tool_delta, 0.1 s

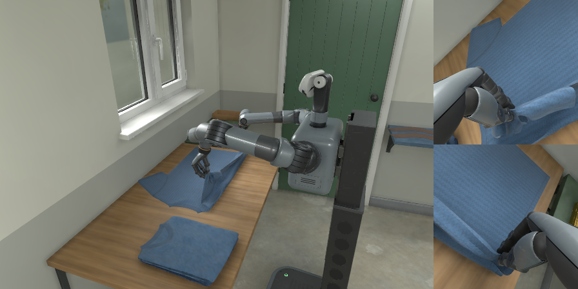R 141 836 1796, 37 92 -15, -86 40 32, 0, tips 15 39 124, 24 52 125, 6 54 125, -13 48 121. L -78 773 1353, 35 92 -14, 86 -38 -33, 0, tips 15 -38 125, 24 -50 125, 6 -51 126, -13 -47 121. Base. Camera 895, -1 41 91, 100 3 0

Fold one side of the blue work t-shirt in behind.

R500508500505499500500t506536482i498478490m500488494r500501499 L500475500495500500500t506464482i498521490m500512494r500500500
